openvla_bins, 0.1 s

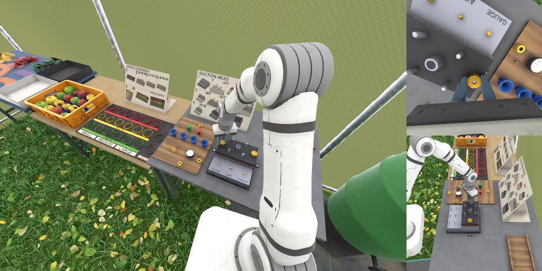R 103 34 796, 0 64 77, -99 12 -10, 27. Base. Camera 737, 0 -64 -77

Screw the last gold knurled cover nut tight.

128 128 128 129 154 159 0 128 128 128
